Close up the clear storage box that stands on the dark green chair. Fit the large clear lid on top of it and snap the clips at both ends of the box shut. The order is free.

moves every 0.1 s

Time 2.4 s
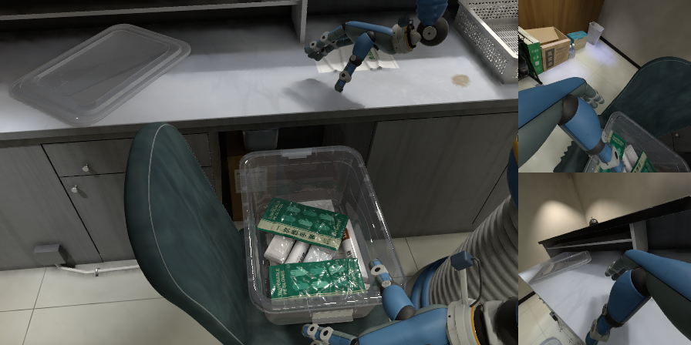C546 R553678537428565476459488591154t526483696i537667699m507668700r478668694e613543557 L545692349466556575571463560154t526517696i537333699m507332700r478331694e606545285

R501498499 L501499499
Rt511506502i500505498m500501500
Rt559542501i503524489m500514498r499506498
Rt592589479i506545473m500536493r498519493
Rt580628447i509553461m501555481r494546477
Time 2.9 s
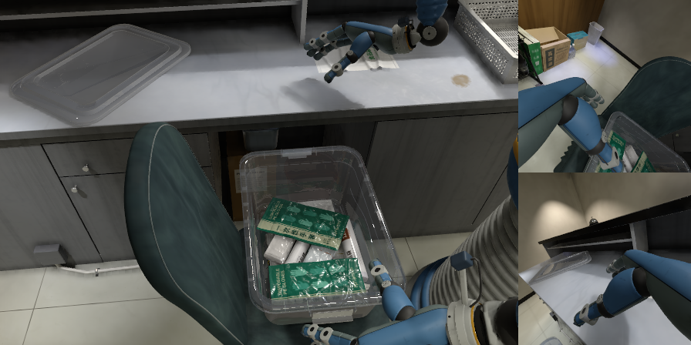C546 R553678537428565476460488591139t586522697i540689689m507685698r477676691e613544557 L545692349466556575571463560154t526517696i537333699m507332700r478331694e606545285

Rt517636426i507536470m501557468r494546474
Rt473598440m501531479r494537473
Rt463549471i501509491m500516485r497519482
Rt483513494i501507492m500508491
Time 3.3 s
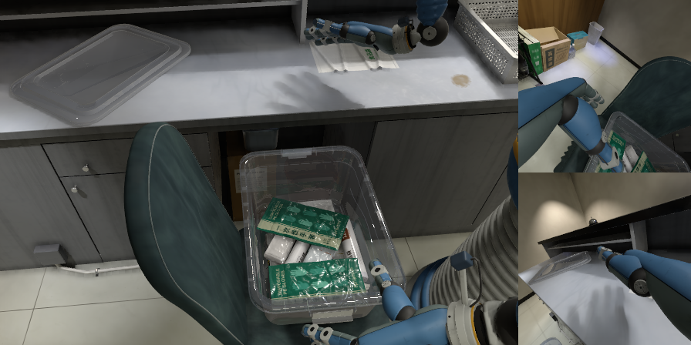C546 R553678537428565476460488591042t599661620i546721664m508738670r470727660e613544557 L545692349466556575571463560154t526517696i537333699m507332700r478331694e606545285

Rt493504499i501507491m500501499
Rm500488511
Rm500488512r500501499
Rm500489510
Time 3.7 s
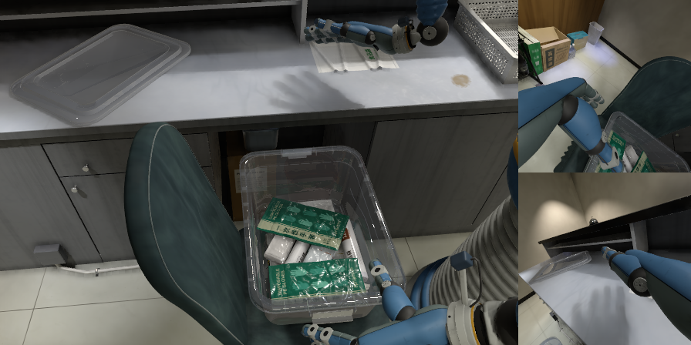C546 R553678537428565476459488591037t593665619i546724661m508732675r470731656e613543557 L545692349466556575571463560154t526517696i537333699m507332700r478331694e606545285

Rm500493505
hold
Rm500496502
Rm500497502
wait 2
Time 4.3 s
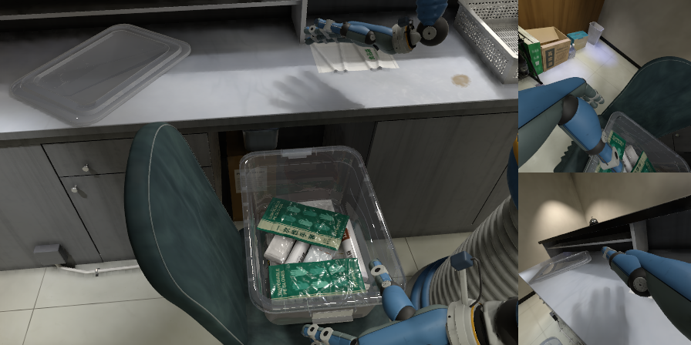C546 R553678537428565476459488591032t593665619i546724661m508722682r470731655e613543557 L545692349466556575571463560154t526517696i537333699m507332700r478331694e606545285

hold
hold
R502497499
R502496499
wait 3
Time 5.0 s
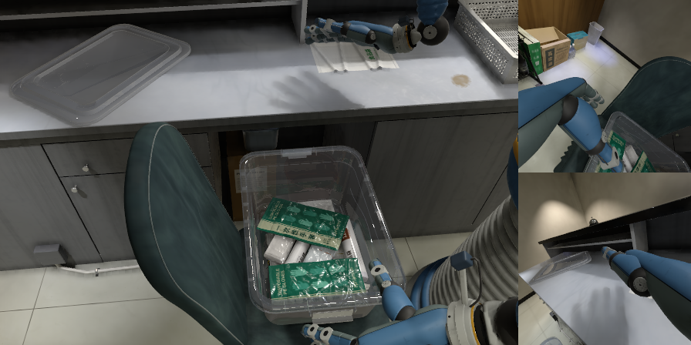C546 R553677537428565476459488591032t593665619i546724661m508722682r470731655e613543557 L545692349466556575571463560154t526517696i537333699m507332700r478331694e606545285

R502498499
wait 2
R480494504505497498500 L503483514504495499500t500493502i500507501m500507500r500508500
R458490508510494496500 L505468528509491498500t500489502i500512501m500512500r500512500
R438486512515491494500 L507455542512487497500t500489501i500513501m500512500r500512500
R431485513517490493500 L508451546514486496500t500488500i500511500m500512500r500512500
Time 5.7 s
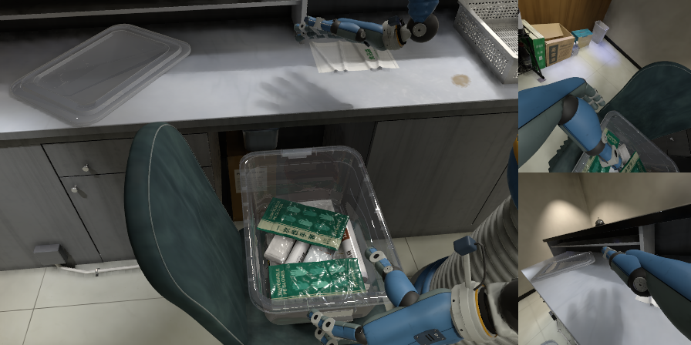C546 R544676538431569477454483587032t593665619i546724661m508722682r470731655e610538552 L546685355461552576566458563137t527507699i537345700m507343700r478343694e607541287

R430484513518490493500 L508450548514486496500t500490499i500511500m500512500r500512500
R430483513518491493500 L508449549515486496500t500489500i500511500m500512500r500512500e501474520
R430482513519491493500 L508449549516487497500t500488500i500511500m500512500r500512500e501476521
R430482513519491493500 L508449549516487497500t500488500i500511500m500512500r500512500e502478519
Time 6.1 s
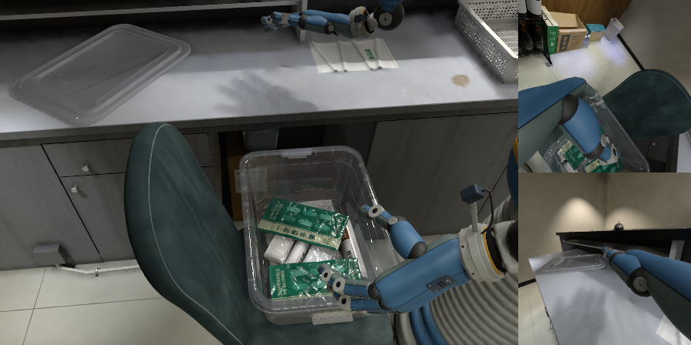C546 R522673543439577482443473577032t593665619i546724661m508722682r470731655e604530539 L547669370450543575552446566109t527493698i537359700m507358699r478358694e607532295

R430483513519491493500 L508449549516488498500t500489500i500511500m500512500r500512500e502481518
R430483512519492494500 L508449549516488498500t500490500i500511500m500512500r500512500e502483517
R430483512519492494500 L508449550517489498500t500490500i500505500m500505500r500505500e502483518
R430483511519492495500 L508449550517489498500t500497500i500505500m500505500r500504500e502485519
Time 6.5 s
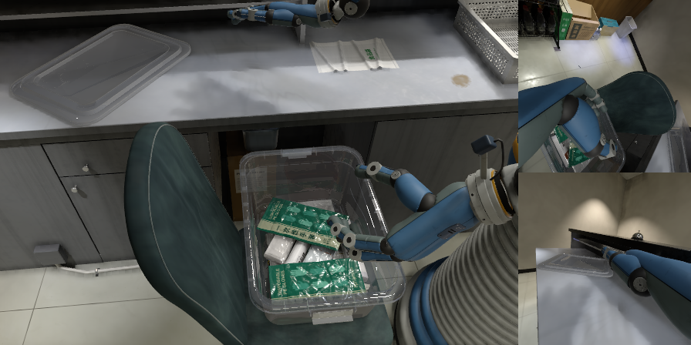C546 R500670547447585491432465564032t593665619i546724661m508722682r470731655e597527526 L548654385440533573541434563082t527480698i537372700m507372700r478372694e608524302

R430484511519491495500 L508449550517489499500t500498500
R430484511519491495500 L508449550517489500500i500502500m500501500
R430484512519491495500 L508449550517490500500t500490499i500506499m500503499
R431484511519491495500 L508448550517490500500t500498500i500502500m500501500
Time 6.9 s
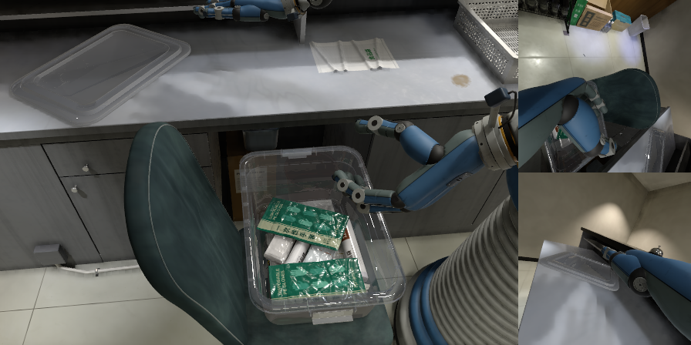C546 R478667552455589501422460549032t593665619i546724661m508722682r470731655e591531515 L550638400431522569532424556076t527476698i537375700m507374699r478373694e608519309

R431484511519491496500 L508448550518490500500t500491499i500505499m500503499
R435485509519491497500 L508451548517491501500t500503500i500497500m500499500
R453487506514494499500 L506463535513494501500
R474491502
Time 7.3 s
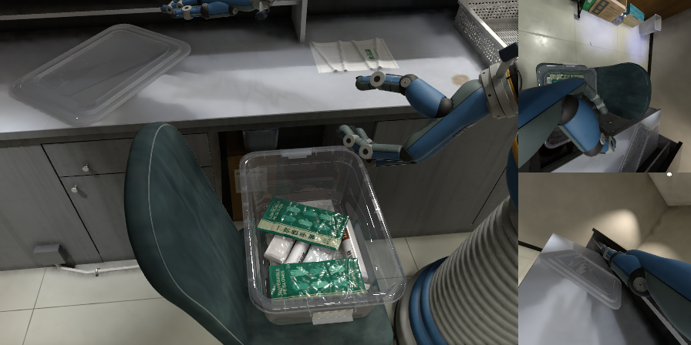C546 R457664556461591512415460533032t593665619i546724661m508722682r470731655e586540509 L551623415423512563525415546072t527474698i537376699m507375699r478373694e609515317

L502490507
hold
hold
hold
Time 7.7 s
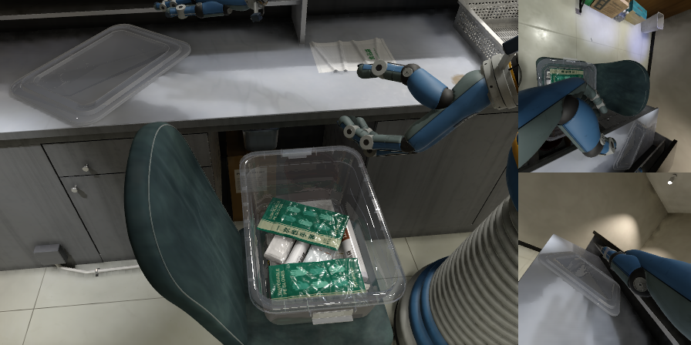C546 R455662556459590515415457531032t593665619i546724661m508722682r470731655e585542507 L551621417423509563525414544075t527475698i537375699m507375699r478373694e608515317

hold
hold
R500497500 L502497499
L503496499
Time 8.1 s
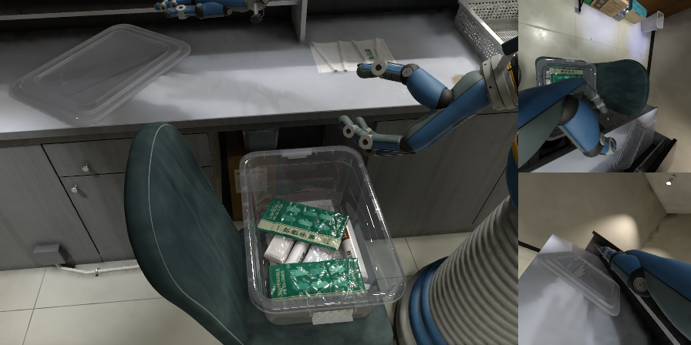C546 R455663556459590515416456531032t593665619i546724661m508722682r470731655e584542507 L551621417423509564526414543075t527475698i537375699m507375699r478373694e608516317

hold
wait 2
L501499499
hold
hold
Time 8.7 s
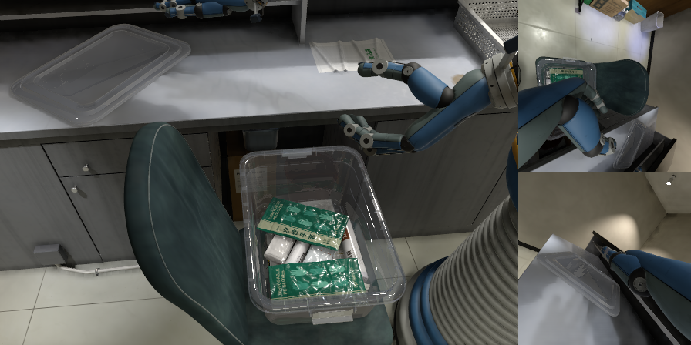C546 R454663556459590515416456531032t593665619i546724661m508722682r470731655e584542507 L551620417423509564526414543075t527475698i537375699m507375699r478373694e609515317

R502499499 L501500499
R502503499e496517498 L501504499e499506504
R502510499e496524499 L501511499e499513504
R501519499e496532499 L502519499e498522504
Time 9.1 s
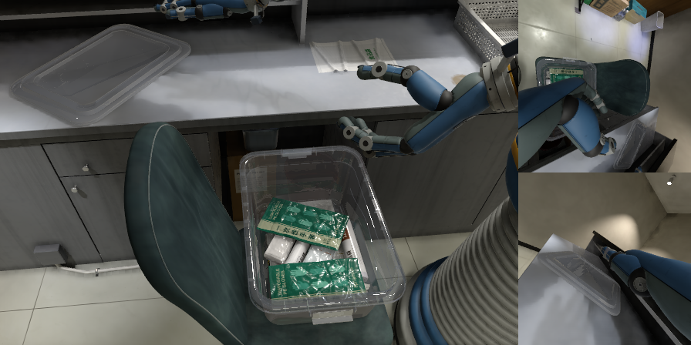C546 R454665556459590515416456531032t593665619i546724661m508722682r470731655e584544506 L551622417423509564526414543075t527475698i537375699m507375699r478373694e609516317

R501526500e496539500 L502527499e496530503
R501528499e496541501 L501529499e496533502
R501528499e497541501 L501530499e496534502
R502527499e497540501 L501528499e497533501
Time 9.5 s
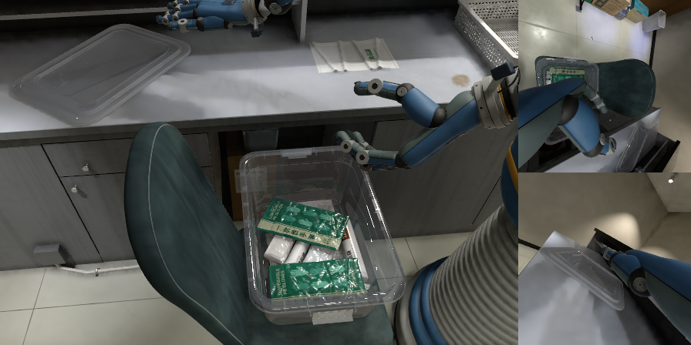C546 R454674556459590515416456531032t593665619i546724661m508722682r470731655e584553506 L551632417423509564526414543075t527475698i537375699m507375699r478373694e608525318

R502525499e498538501 L502526499e498531501
R502525499e498538501 L502525499e498530501
R501524499e498537501 L502524499e499529501
R501524499e498538501 L501525499e498530501
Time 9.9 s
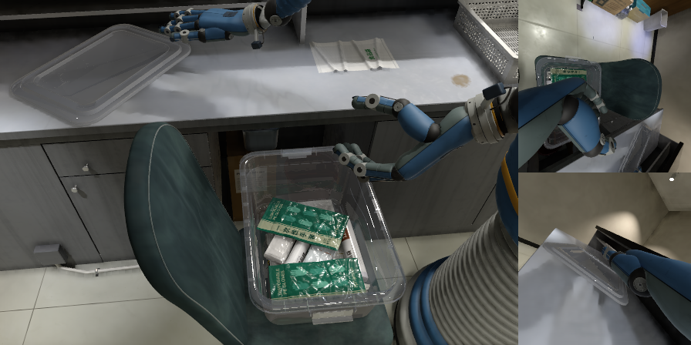C546 R454683556459590515416456531032t593665619i546724661m508722682r470731655e584561506 L551640417423509564526414543075t527475698i537375699m507375699r478373694e608534318

R501523499e498537501 L501525499e499529501
R502524499e498537501 L501525499e499530501
R502524499e498537501 L502525499e499529501
R502524499e498537501 L502525499e498530501
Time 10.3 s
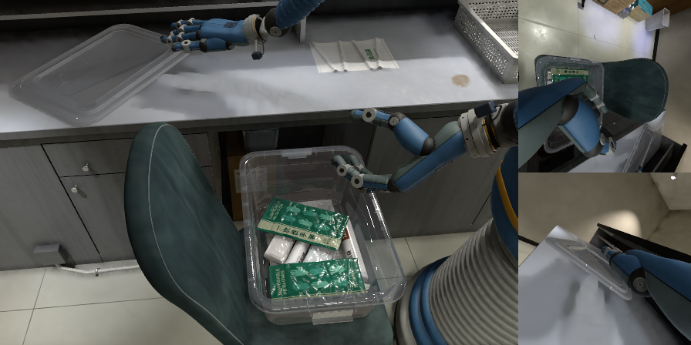C546 R454691556459590515416456531032t593665619i546724661m508722682r470731655e584570506 L551649417423509564526414543075t527475698i537375699m507375699r478373694e608542318

R501523499e498536501 L501524499e499529501
R501524499e498537502 L501525499e498529501
R501523499e498536502 L501524499e499528501
R501520499e499534501 L501521499e500526500
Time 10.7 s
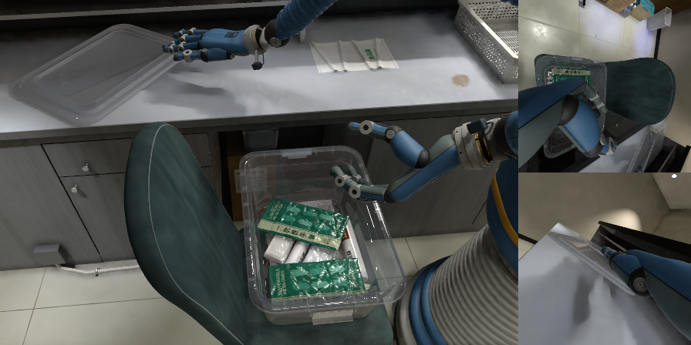C546 R454700556459590515416456531032t593665619i546724661m508722682r470731655e584578506 L551657417423509564526414543075t527475698i537375699m507375699r478373694e608550318

R501514499e499529501 L501515499e502521499
Re499521501 L501508499e502514499
Le501508500
hold
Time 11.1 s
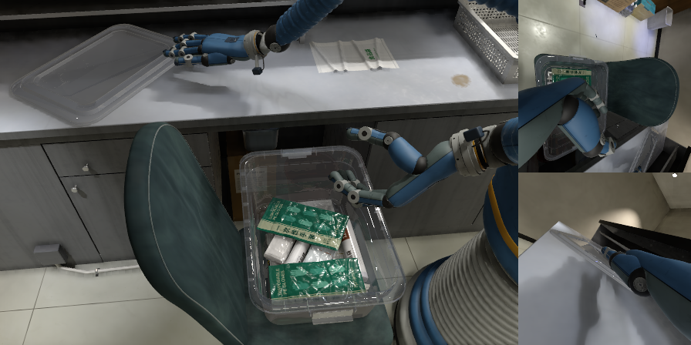C546 R454702556459590515416456531032t593665619i546724661m508722682r470731655e584583506 L551660417423509564526414543075t527475698i537375699m507375699r478373694e609555317

hold
hold
R493503512501501500500
R485506525501502500500
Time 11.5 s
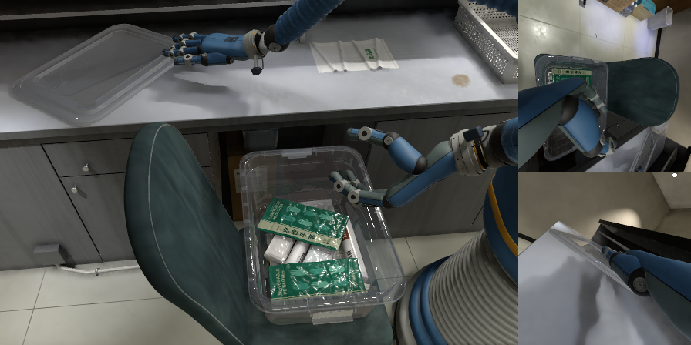C546 R453703558459590516416456531032t593665619i546724661m508722682r470731655e584583506 L551660417423509564526414543075t527475698i537375699m507375699r478373694e609555317

R478510536500503500500 L502499499
R475511540500503501500
R475510542500503502500
R476509541501503503500
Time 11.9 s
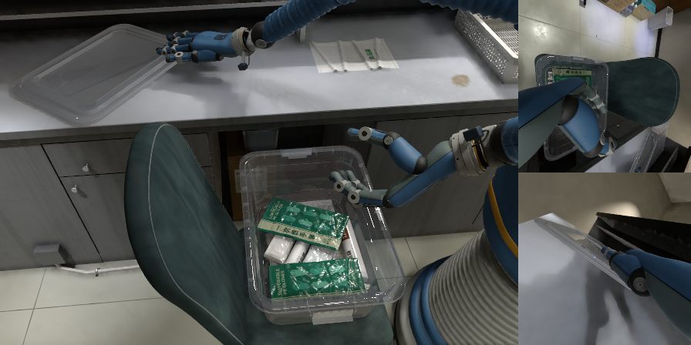C546 R445708570462591516415459534032t593665619i546724661m508722682r470731655e583597514 L551660417423509564526414543075t527475698i537375699m507375699r478373694e609554317

R480511535
R485514528501502504500
R494517519502502504500
R502519511
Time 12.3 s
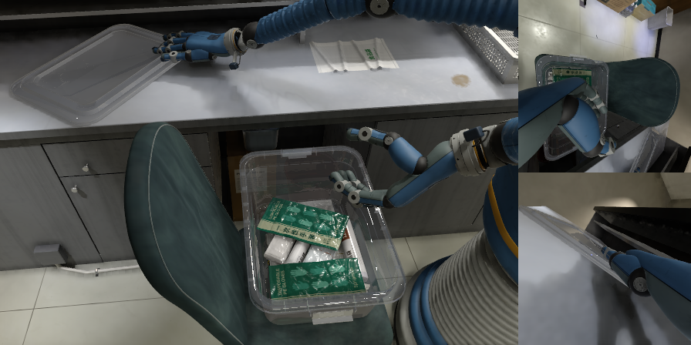C546 R439712578463591517416459536032t593665619i546724661m508722682r470731655e585615521 L551660417423509564526414543075t527475698i537375699m507375699r478373694e609554317

R511516505
R520512502501501502500m499497502
R529509501500502501500m497493505
R535506499m497490507
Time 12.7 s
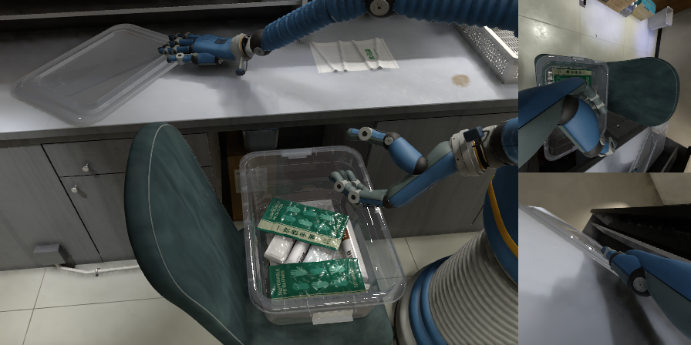C546 R444715580457588519419453536034t593665619i546724661m507726679r470731655e584614520 L551660417423509564526414543075t527475698i537375699m507375699r478373694e609555317

R541505498499503497500m496487509
R544504496m497486509
R546503495498503495500m498487509
R548504496497503494500m500488508
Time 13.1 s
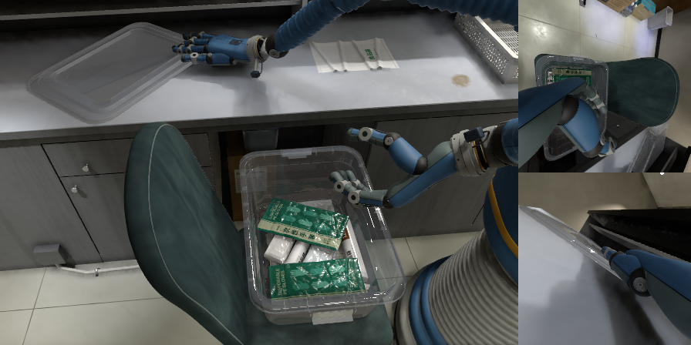C546 R456715580456587521421451537031t593665619i546724661m505721682r470731655e583601517 L551660417423509564526414543075t527475698i537375699m507375699r478373694e609555317

R548504495m502490507
R546502495m503492506
R533491493m503493505 L501499499500499500500
R517479491m502494505
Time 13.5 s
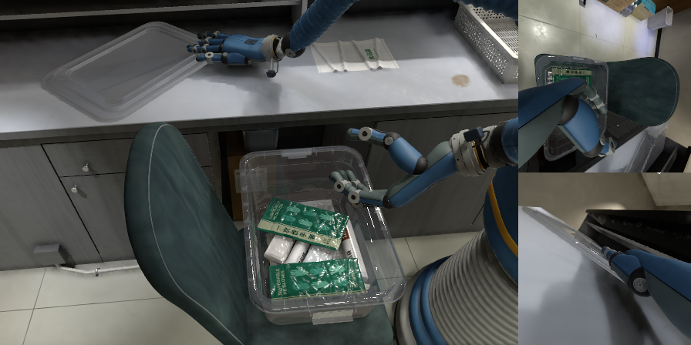C546 R469714579458588521421453538031t592665619i546724661m509720684r470731655e585591516 L551660417423509563526414543075t527475698i537375699m507375699r478373694e609555317

R498472484497499494500m500495504
R485471475498498495500m498500500
R472477463499496497500m497505496
R464485452500494499500m498506495
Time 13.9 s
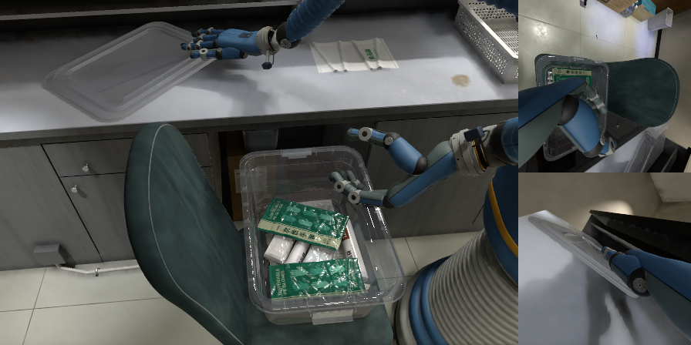C546 R464706571461590518418457537031t592665619i546724661m507719684r470731655e586583513 L551660417423509563526414543075t527475698i537375699m507375699r478373694e609555318

R459493445500493500500 L501498499
R457497442500492501500
R456498440500492501500
R456499440501492502500
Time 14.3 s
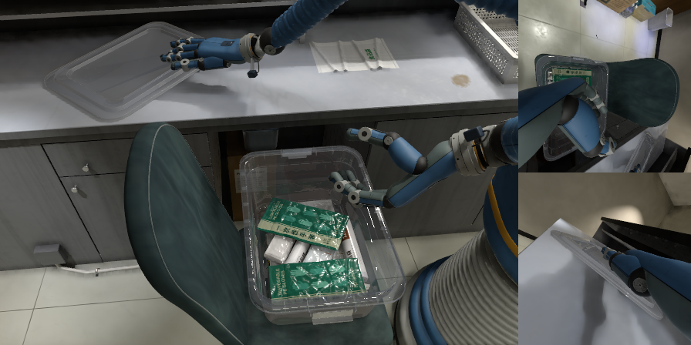C546 R450706553461591514414458531032t592665619i546724661m507722682r470731655e583587506 L551660417423509563526414544075t527475698i537375699m507375699r478373694e609555318

R456499439501492502500
R456499439501492503500
R456499439500491503500
R456499440500491503500
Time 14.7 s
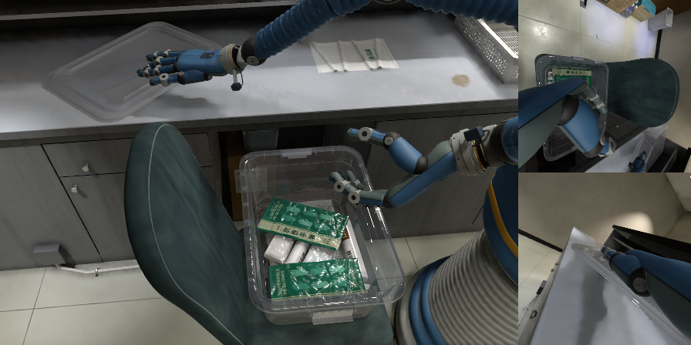C546 R436706534460591511412458523032t592665619i546724661m507722682r470731655e580595499 L551660417423509563526414544075t527475698i537375699m507375699r478373694e609554318

R456499440500491503500
R458498443500492503500
R471498458500494504500
R485497476
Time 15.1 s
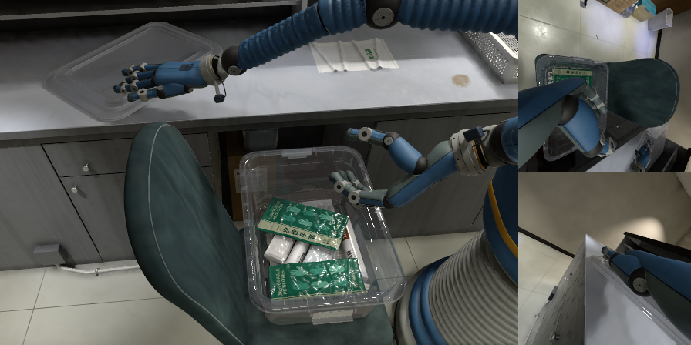C546 R423707518460591509410459516032t592665619i547724661m507722682r470731655e578609495 L551660417423509563525414544075t527475698i537375699m507375699r478373694e609554318

hold
hold
hold
hold
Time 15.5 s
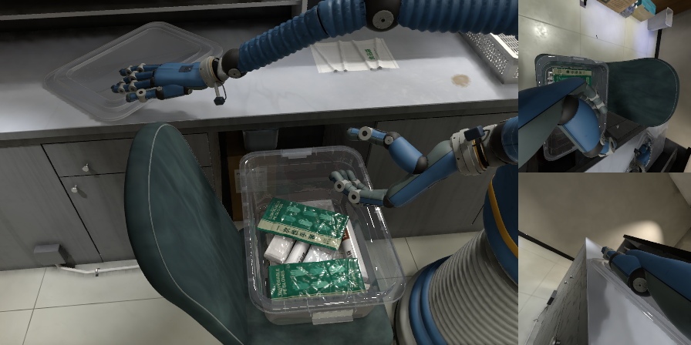C546 R422707517457590508411456515032t592665619i546724661m507722682r470731655e578611495 L551660417423509563526414544075t527475698i537375699m507375699r478373694e609554318

R498508498500500502500 L498501502502502499500t500505500i500495500m500496500r500496500
R494516499501500503500 L495503505503503499500t500507500i500493500m500493500r500494500
R494525499501500503500 L492506508504504498500
R497527498 L491507509505505498500
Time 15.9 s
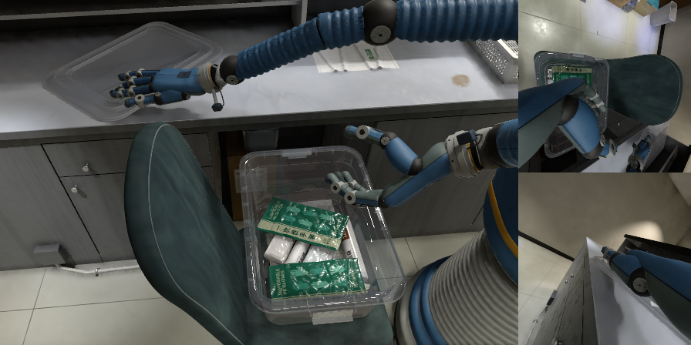C546 R420712517456589508412455515032t592665619i546724661m507722682r470731655e578620495 L549661419425508565526412540087t526481698i537369699m507368699r478368694e608557316

R504523495500499503500 L491506509505505497500
R511516490 L493506509505506497500
R520511486m501496503 L493505509505505497500
R527508484m502491507e495475478 L492505508505505498500
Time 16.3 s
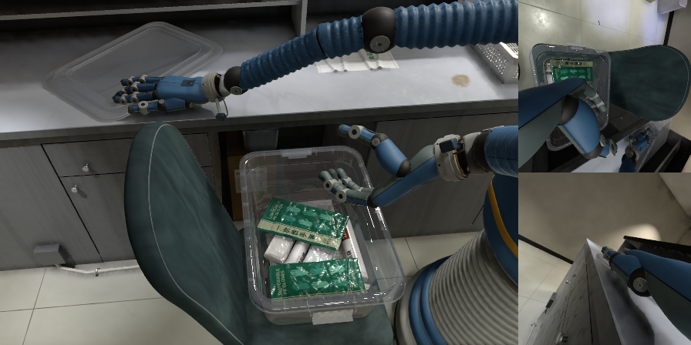C546 R421717515451587508414451514034t592665619i546724661m507727678r470731655e578625494 L547664422428506570525409534088t526482698i537368699m507368699r478368694e606561312

R533504483m502489509e494466478 L492506508505505498500
R539502482500499495500m503488509e497462478 L492505508505505498500e497514490
R544501481500499493500m502486509 L492506509505505497500e495517489
R549500480499499491500m501488508 L492506510505505497500
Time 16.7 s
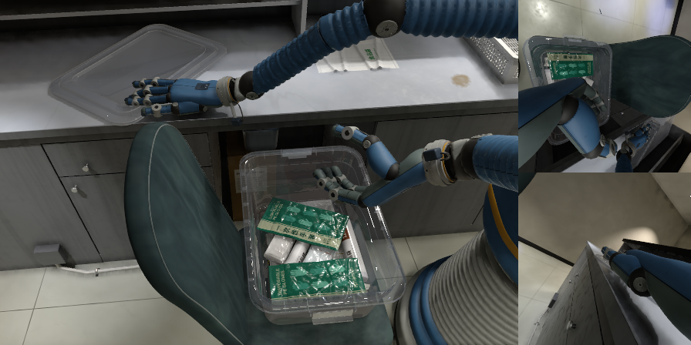C546 R432716511450586508415449513032t592665619i546724661m509722682r470731655e577609485 L544666425432503573524407527088t526482698i537368699m507368699r478368694e605566308

R554498482498499489500m499488508 L492506510504505497500
R557497486498500487500m497490506 L491507509504505497500
R560496489497500486500m496492505 L492507510504506497500
R561495492497500485500m495494504 L491507510505505497500
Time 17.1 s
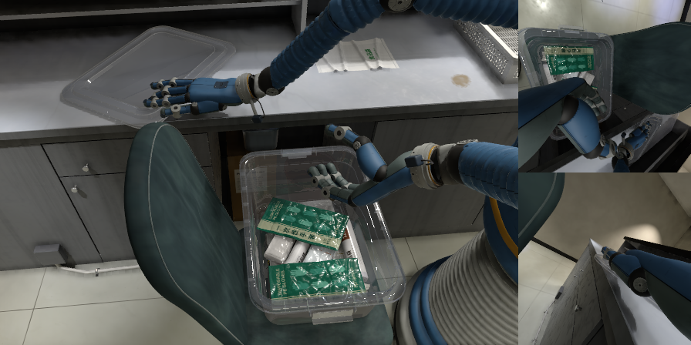C546 R449713508455589508412454514031t592665619i546724661m506720683r470731655e579591479 L541668429436502577523405521088t527482698i537368699m507368699r478368694e603571305

R562495494497501485500m497497502 L492508510505505497500
R562494494497501485500m499499501 L491508510505505498500
R562493495497501486500m503499501 L491509509504505498500
R561492495497501486500m506498502 L491508509504505498500
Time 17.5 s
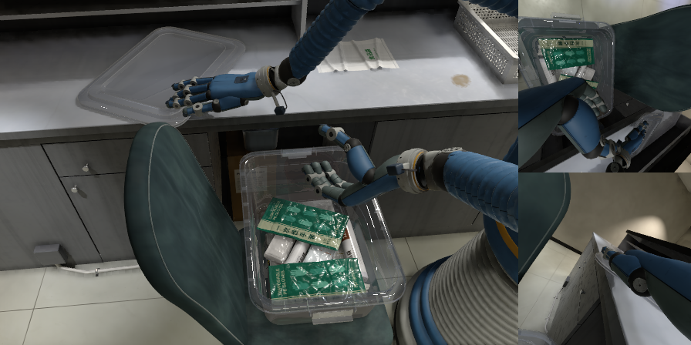C546 R468711507464593507408464515033t592665619i546724661m506724681r470731655e583575479 L538671433440499580521403514088t527482698i537368699m507368699r478368694e602578302

R561491496497501487500m508496503 L491509510504505497500
R561491496497501487500m506494505 L491509510504505497500
R562491496497501487500m502491506 L491511510504505497500
R562491496497501487500m496490506 L491511510504505497500
